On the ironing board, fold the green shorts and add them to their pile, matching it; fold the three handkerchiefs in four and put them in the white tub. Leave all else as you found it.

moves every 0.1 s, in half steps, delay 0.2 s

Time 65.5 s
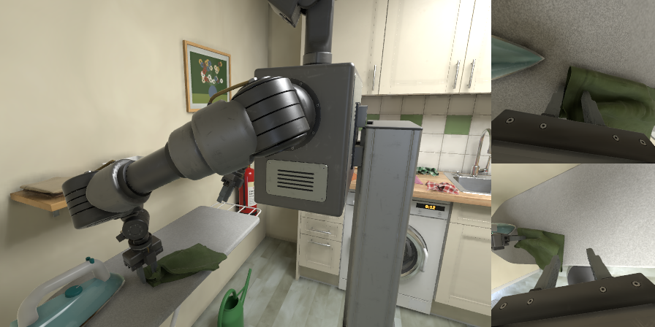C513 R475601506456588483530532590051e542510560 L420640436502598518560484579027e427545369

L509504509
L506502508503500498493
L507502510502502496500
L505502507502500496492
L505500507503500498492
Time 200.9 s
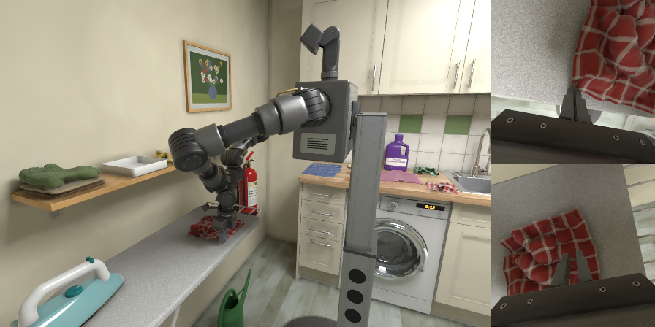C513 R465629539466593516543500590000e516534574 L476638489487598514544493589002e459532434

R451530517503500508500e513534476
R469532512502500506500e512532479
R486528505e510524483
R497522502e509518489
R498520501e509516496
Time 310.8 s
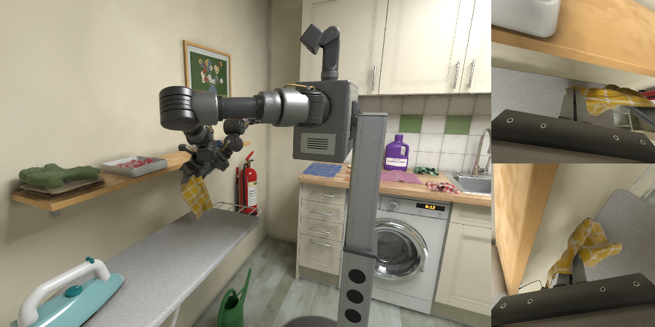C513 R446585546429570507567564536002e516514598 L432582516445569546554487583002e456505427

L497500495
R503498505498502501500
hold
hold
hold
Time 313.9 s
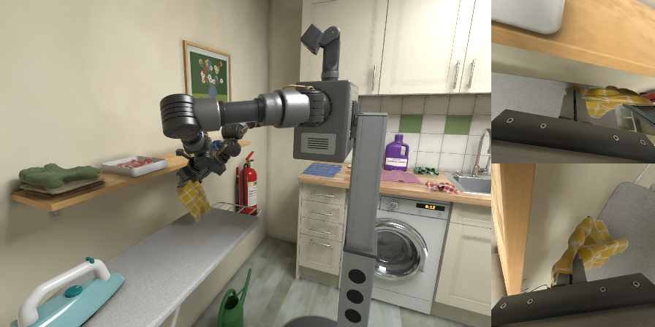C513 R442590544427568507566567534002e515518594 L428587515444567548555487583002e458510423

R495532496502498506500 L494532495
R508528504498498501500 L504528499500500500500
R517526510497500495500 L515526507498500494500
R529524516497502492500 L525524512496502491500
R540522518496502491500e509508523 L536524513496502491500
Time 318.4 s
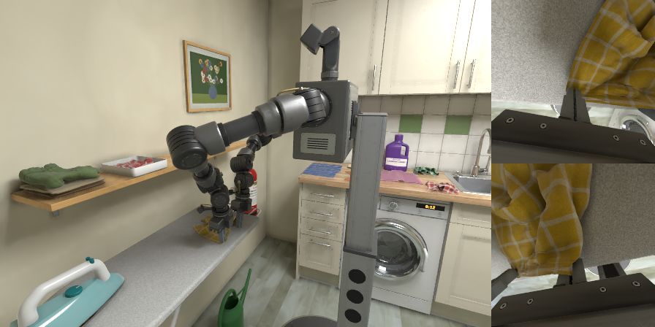C513 R492639523488599489552515584002e518539580 L476638491500598521544481588002e459530430

R505500511500500500519
R504500509
R507496510
R511486512500496503500e497484517
R514470512501494504500
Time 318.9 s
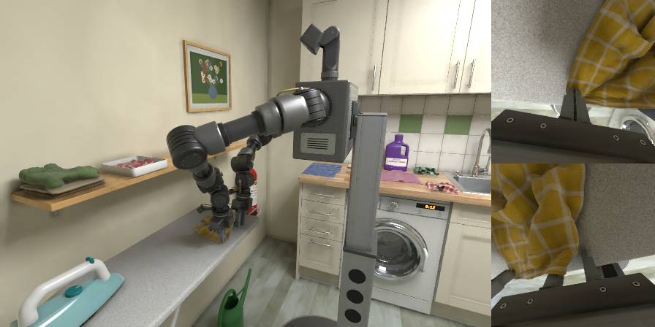C513 R493639526488599490552515584031e519539583 L476638491500598521544481588002e459530430

R516452513502494503500
R520442511502494503500
R515460507
hold
hold
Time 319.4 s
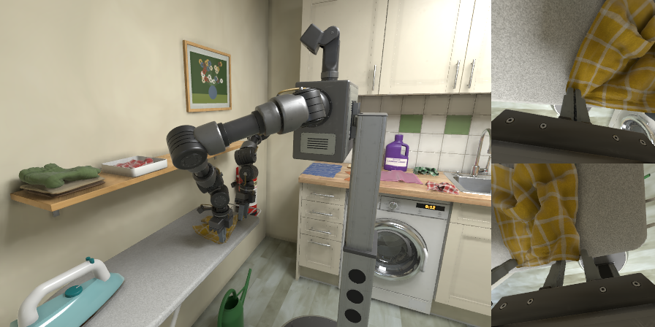C513 R497628529485598490548516586031e517531589 L476638491500598521544481588002e459530430

hold
R500500500
hold
hold
R482482513505496504495
R462468527510492507491
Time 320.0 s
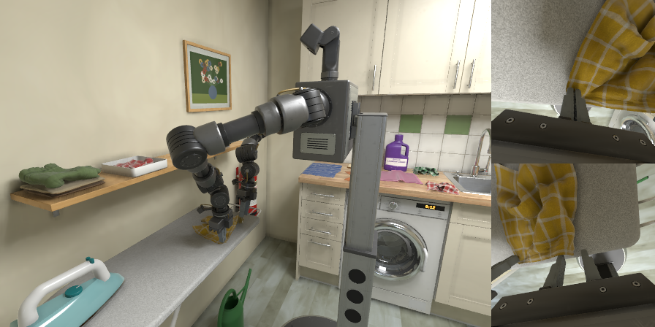C513 R497628529485598490548516586031e517531589 L476638491500598521544481588002e459530430

R453468531511492509500
R450478530511492509495
R449484531511492509500
R449488531511492509495
R448494530510492510500
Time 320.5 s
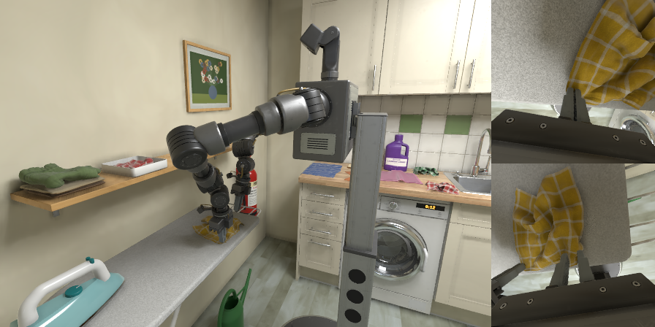C513 R486622535479598498541511591017e515523588 L476638491500598521544481588002e459530430

R445498529510492510488
R440506530510496510500e496492488
R439514528508500511500e499504488
R438526529508500514500e506532491
R436538531508500514500e511548495
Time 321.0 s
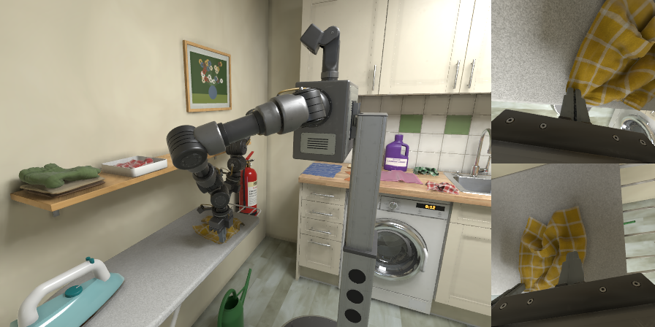C513 R471621543470595505535506594000e514521586 L476638491500598521544481588002e459530430

R434548532506500513500e514560485
R438550529506500513500e513556476
R461532518
R488510504501500504500
hold
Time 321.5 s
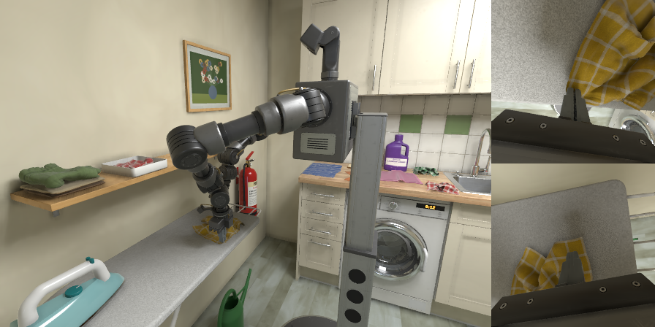C513 R454632551460591511534504594000e517534581 L476638491500598521544481588002e459530430

hold
hold
hold
R491520509502502503500e507524493
R485536513506502505500e514542485
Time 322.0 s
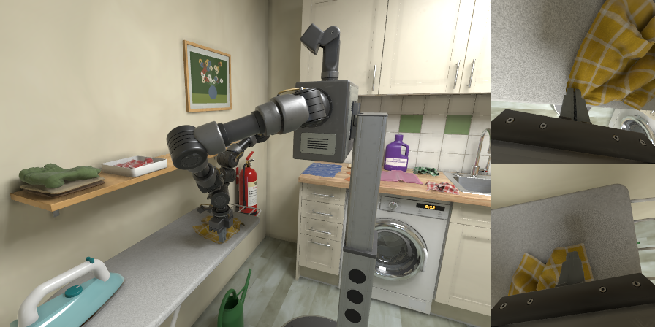C513 R454633551459591510534505594000e517534582 L476638491500598521544481588002e459530430

R490536510
R498524504
R501516502
R502508499
R500504500
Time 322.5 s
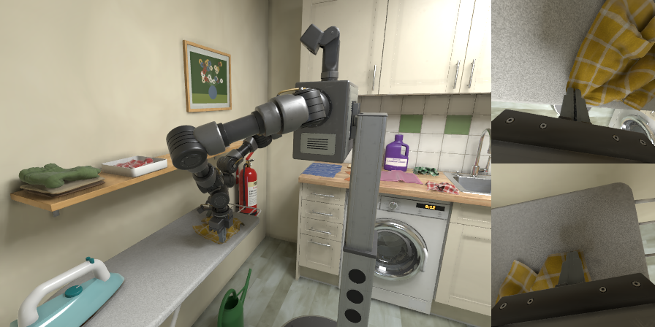C513 R452640553457589513535503594000e519541578 L476638491500598521544481588002e459530430

Re504508502
hold
hold
R491502511501500502500 L495502503
R485502523 L491504504497500500500
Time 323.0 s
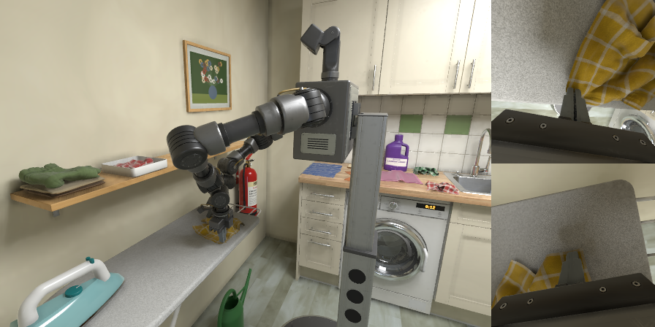C513 R452640553457589513535503594000e520542579 L476638491500598521544481588002e459530430

R482502527501500504500 L489506505496498501500
R482502527501500504500 L490504507496498501500
R486502525502500503500 L492504506496500501500
R487502524502500503500 L491504504497500502500
R489502520502502503500 L492504503497500502500e495494521
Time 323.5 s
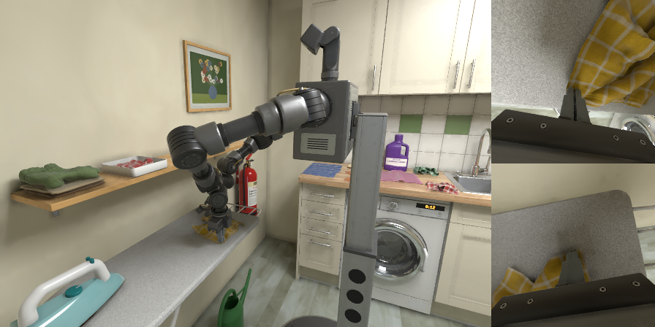C513 R448640558454588514535503594000e520542580 L474639492500598518543484589002e459530434

R490502517501502504500 L495502503496500501500e495494521
R491502511501500504500 L495502503496500501500
R494502512502500503500 L497502502496500501500
R494502509502500503500 L497500502496500501500
R496502505502500503500 L497500502496500501500
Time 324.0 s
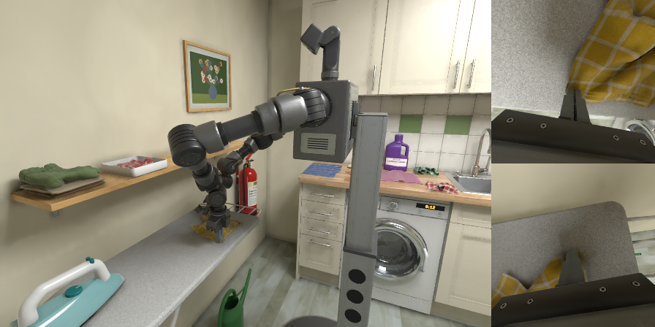C513 R445640562451586515535503594000e520543581 L473640492499599515544487589002e458530438

hold
hold
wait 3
L501502502
hold
hold
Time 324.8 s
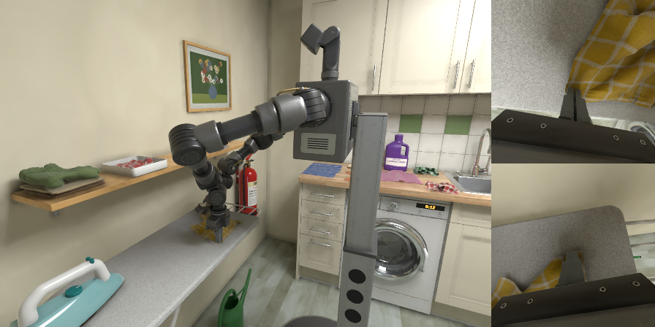C513 R444640563450585516535503594000e520543581 L472640493499599512544489589002e457530440

hold
hold
R508484497
R516464491498500497512
R526454484496500491500
R535456477495502486500
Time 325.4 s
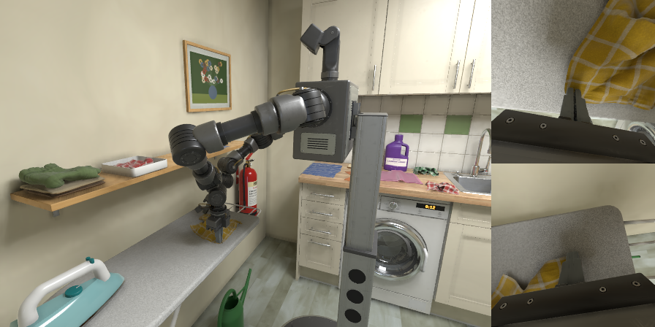C513 R446637562450585516535503594000e519540584 L472640493499599512544489589002e457530440

R544460469496504483500
R551462464495504482506
R557466462493502483500
R563472461493502483506
R560480460495504482500
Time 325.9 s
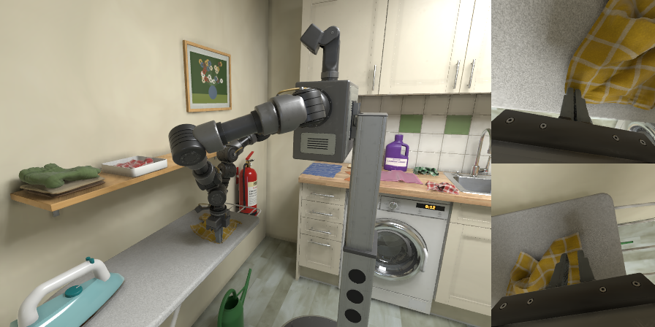C513 R458626554463592512537503593018e517533589 L472640493499599512544489589002e457530440

R558486461495504482503
R556494461495502482500
R552502463493502483503
R549508465494502485500
R549510465494502485503
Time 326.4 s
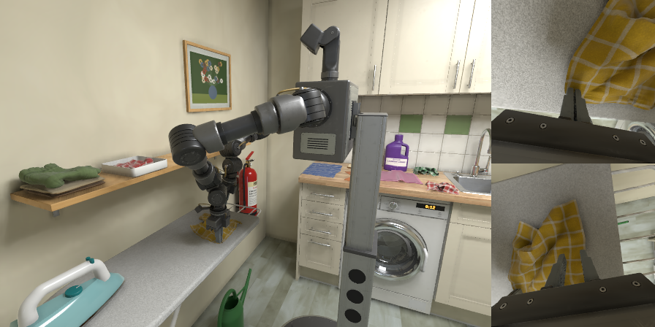C513 R474623544478597508540502592030e517532587 L472640493499599512544489589002e457530440

R549514465493504483500
R547520467495504482503
R547526467496502483500
R546530468495502486500e505518482
R528520480
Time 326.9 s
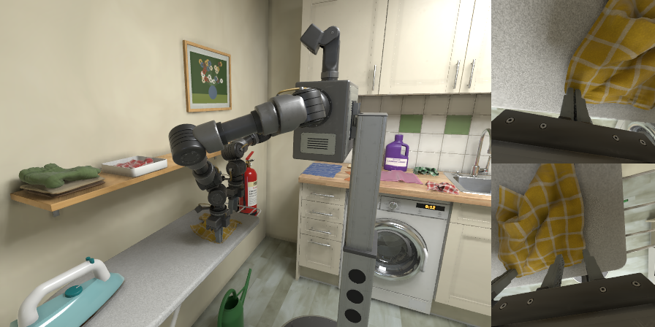C513 R487628535493600503543500591036e518537582 L472640493499599512544490589002e457530440

R510506493498500497500
hold
hold
R506522505500500500496
R513540508500500500493
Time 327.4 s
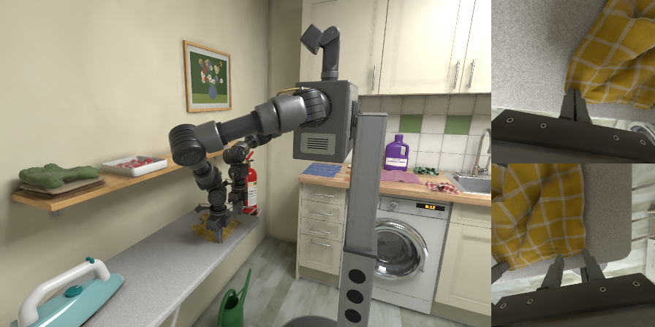C513 R490630533497600501543500590036e518539581 L472640493499599512544490589002e457530440

R514542510
R509534509
R505526504
R504520502
R503512500
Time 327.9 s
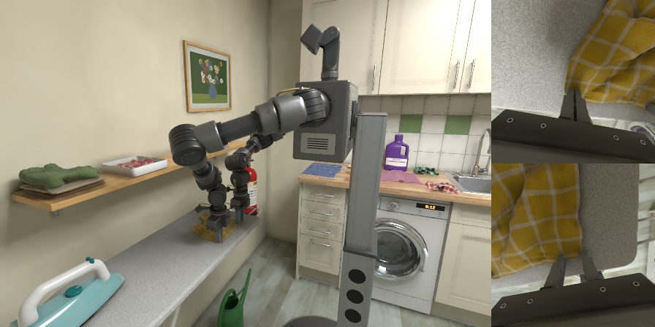C513 R493640534497600501543500590029e521544581 L472640493499599512544490589002e457530440

R500508500
hold
R500502500500500500495
hold
R500502500500500500494
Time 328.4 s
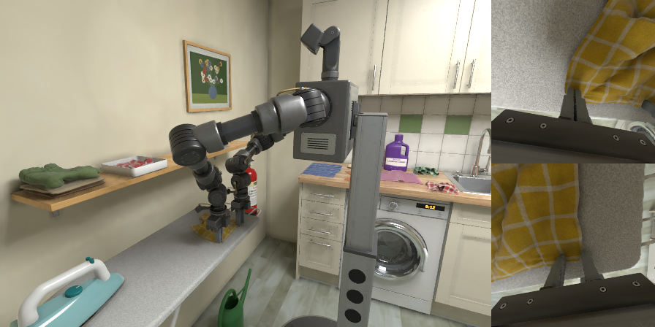C513 R493641535497600501543500590029e521545581 L472640493499599512544490589002e457530440

hold
R500502500500500500497
hold
hold
R500502500500500500495
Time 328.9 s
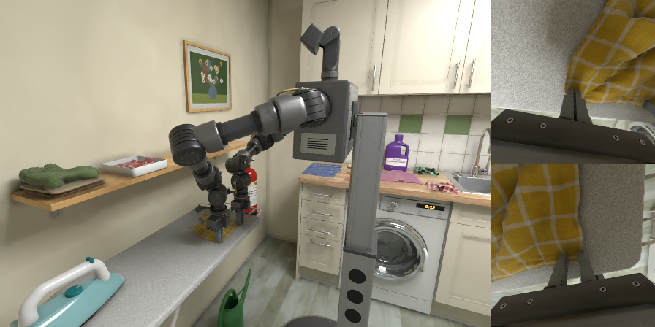C513 R493641534497600501543500590021e521545581 L472640493499599512544490589002e457530440

hold
R500502500500500500496
R499502498
R499502498500500500494
R498502497500500500494
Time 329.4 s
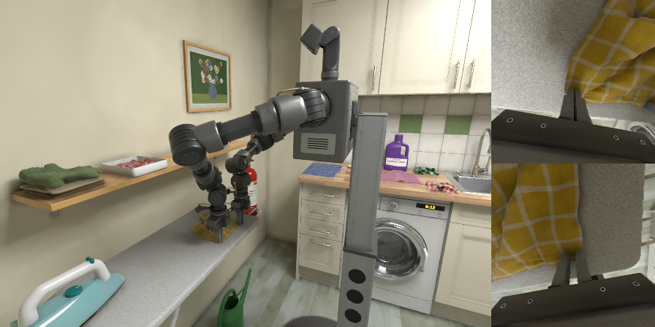C513 R493641534497600501543500590012e521545581 L472640493499599512544490589002e457530440

R498504497500500500495
hold
hold
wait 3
R499494498
R499486498500500500522
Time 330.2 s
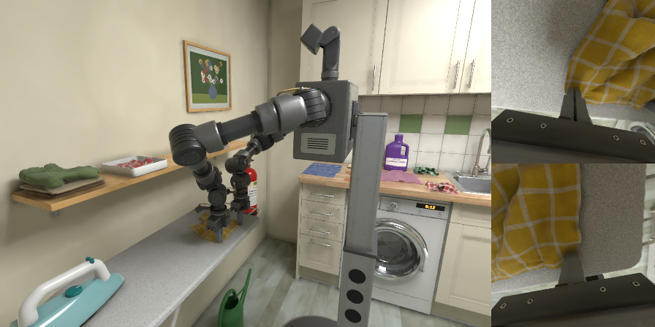C513 R493641534497600502543500590000e521545580 L472640493499599512544490589002e457530440

R499480498
R502478499500500500540
R503476498500500500538
R500478497
R499486498
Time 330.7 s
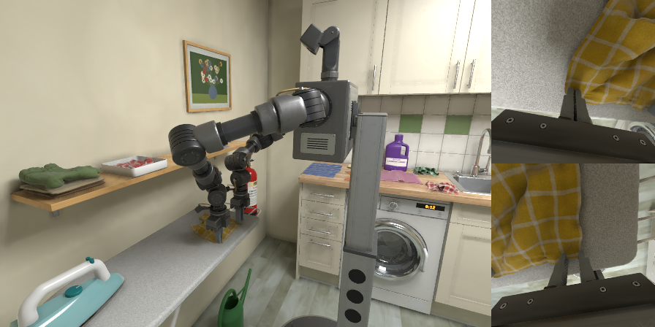C513 R493636534497600502543500590035e520543581 L472640493499599512544489589002e457530440

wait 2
R502500499
R500502500500500500496
R492510503
R486518508500500500492
R486520508
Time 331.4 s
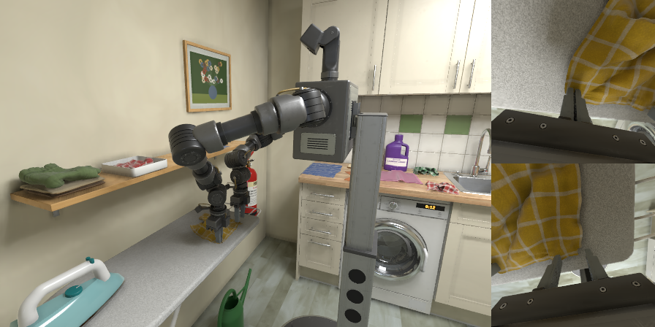C513 R492635533497600502543500590044e520542581 L472640493499599512544490589002e457530440

R489518505
R494518502
R498518501
R500514500
R500510500
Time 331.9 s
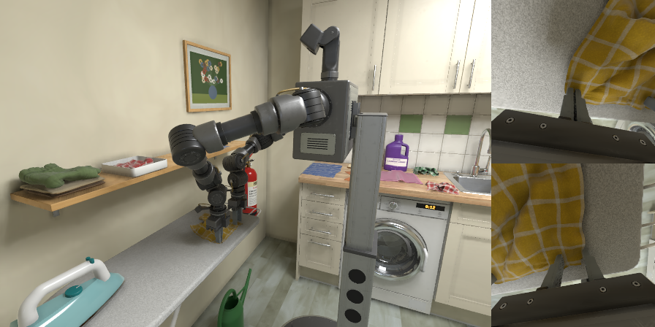C513 R489640535497600502543500590036e521544579 L472640493499599512544490589002e457530440

hold
R500506500500500500495
hold
hold
hold
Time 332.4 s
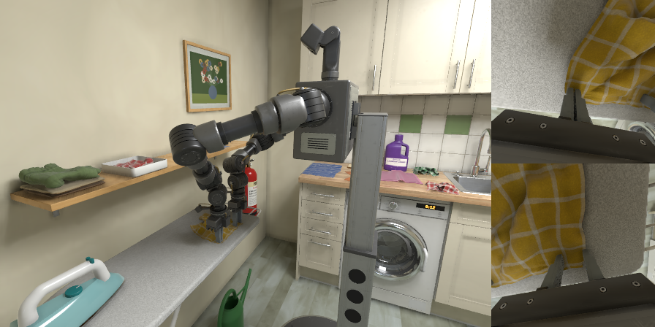C513 R489641534497600501543500590032e521545579 L472640493499599512544490589002e457530440

R501506502500500500497
R501506502500500500497
hold
hold
R501506502501500502495
hold
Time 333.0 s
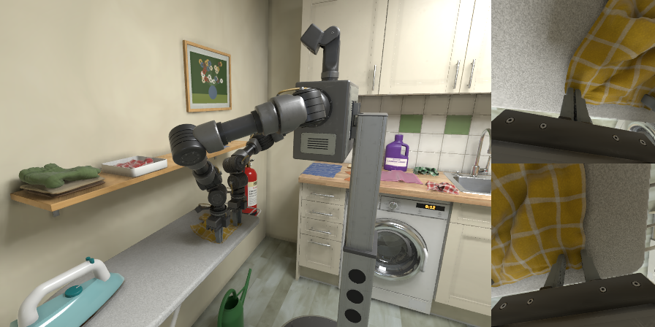C513 R489641534497600501543500590029e521545579 L472640493499599512544490589002e457530440

hold
hold
R501506502500500500496
hold
hold
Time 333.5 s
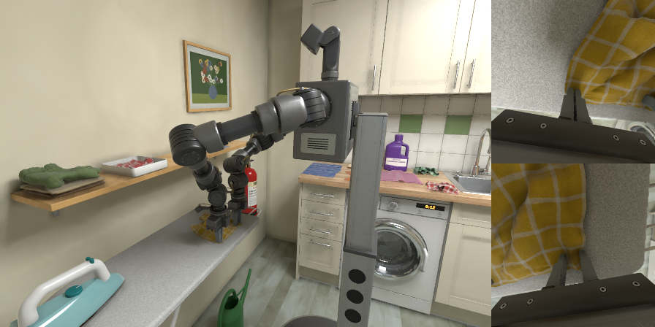C513 R489641534496600501543500590021e521545579 L472640493499599512544490589002e457530440

hold
R501506502500502500496
hold
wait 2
R501506502502500499495
hold
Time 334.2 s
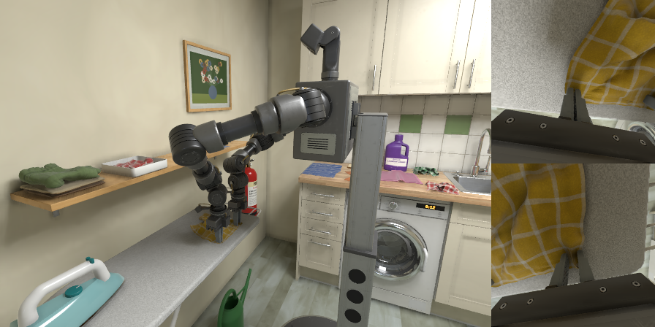C513 R489641534496600501543500590017e521545579 L472640493499599512544490589002e457530440

R501506502500500500500
hold
R501506502500500500494
R501506502500500500494
R500506500500500500495
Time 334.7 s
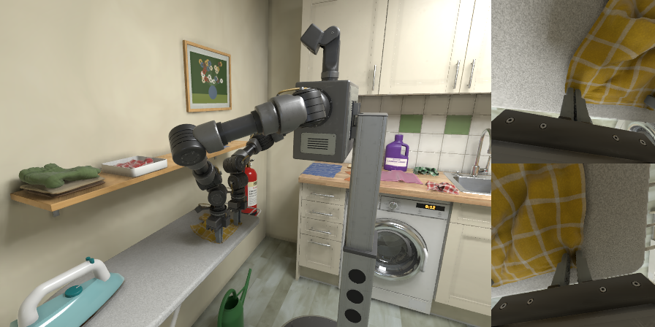C513 R489641534497600501543500590007e521545579 L472640493499599512544490589002e457530440

hold
hold
hold
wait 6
R500504500498500501500 L497500495500500500511
R498502501497500502500 L495500489500500500524
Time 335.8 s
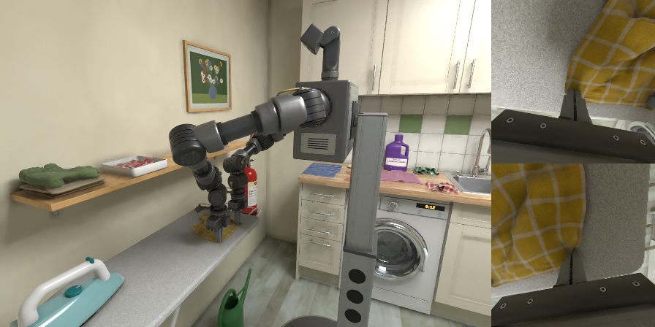C513 R489641534497600501543500590002e521545579 L472640493499599512544490589002e457530440

R498502501497500502500 L495500489
R500500500497500502500 L496498491e505506482
R500500500492500503500 L495488493501500502500e507506475
R500500500488500501500 L497476495501500504500e503494476
R501500502486500500500 L495458496502500506500e497476482
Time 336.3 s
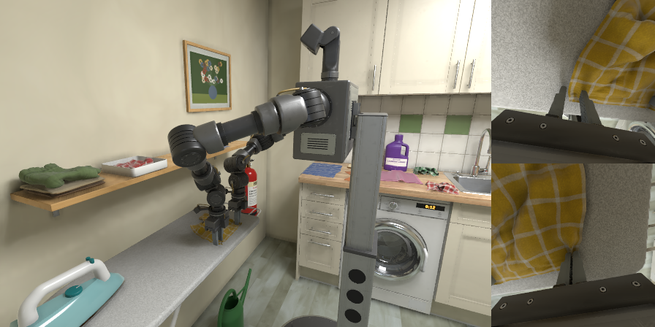C513 R489641534495600497543504590002e521545583 L471639490498599513544489589026e458530435

R501500502487500502500 L496448501
L497464500501500502500
R500500500497500500500
hold
hold
